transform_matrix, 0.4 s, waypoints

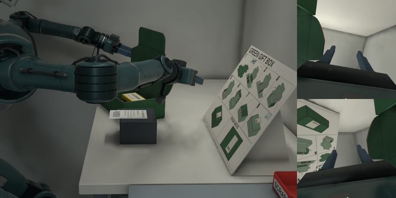R 601 -223 166, 80 48 -35, -52 86 -1, 62. L 600 236 166, 82 -46 -34, 49 87 0, 68. Base. Camera -55 -1264 487, 42 86 -30, 90 -43 2
right matrix: -0.294 -0.516 0.805 0.601 -0.184 0.857 0.482 -0.223 -0.938 -0.007 -0.347 0.166; gripper: 0.062
left matrix: -0.295 0.490 0.820 0.600 0.171 0.872 -0.459 0.236 -0.940 0.005 -0.340 0.166; gripper: 0.068
base: 0.000 0.000 0.000

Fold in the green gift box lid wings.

right matrix: -0.294 -0.516 0.805 0.603 -0.184 0.857 0.482 -0.216 -0.938 -0.007 -0.347 0.166
left matrix: -0.296 0.489 0.820 0.600 0.172 0.872 -0.458 0.230 -0.940 0.005 -0.342 0.165; gripper: 0.060
